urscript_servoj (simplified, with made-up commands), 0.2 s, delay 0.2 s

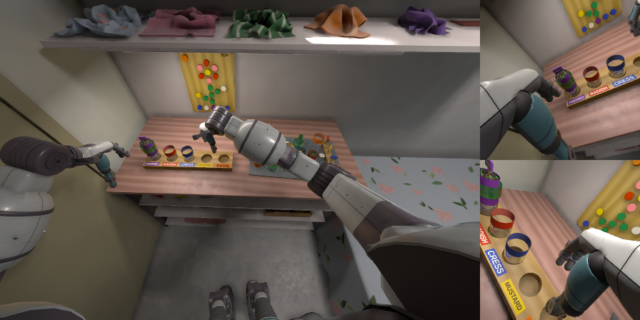R joints 54 21 -55 99 25 -76 38, 699 55 143, 0 1 -100, 94 33 1, 69, tips 21 13 154, 34 102 155, 9 103 155. L joints 9 51 5 124 42 -79 24, 551 414 220, 0 0 -100, -100 0 0, 119, tips 21 14 152, 34 -130 154, 9 -130 154. Torso joints 553. Base. Head -8 53. Camera 122 -12 745, 60 -9 -80, -15 -99 0
right: servoj([0.9346, 0.3660, -0.9664, 1.7246, 0.4366, -1.3289, 0.6628])
right: rq_move(107)
right: set_thumb([0.021, 0.013, 0.154])
right: set_index([0.034, 0.102, 0.155])
right: set_middle([0.009, 0.103, 0.155])
left: servoj([0.1637, 0.8894, 0.0836, 2.1661, 0.7399, -1.3803, 0.4117])
left: rq_move(0)
left: set_thumb([0.021, 0.014, 0.152])
left: set_index([0.034, -0.130, 0.154])
left: set_middle([0.009, -0.130, 0.154])
set_torso([0.553])
set_base([0.000, 0.000, 0.0000])
set_head([-0.1481, 0.9208])

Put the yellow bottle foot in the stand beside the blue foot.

right: servoj([0.8393, 0.4904, -0.8720, 1.8527, 0.3008, -1.4993, 0.9365])
right: rq_move(106)
right: set_index([0.034, 0.103, 0.155])
right: set_middle([0.009, 0.102, 0.155])
left: servoj([0.1641, 0.8896, 0.0811, 2.1652, 0.7380, -1.3815, 0.4119])
left: set_thumb([0.021, 0.013, 0.152])
left: set_index([0.033, -0.130, 0.154])
set_base([0.000, 0.000, 0.0001])
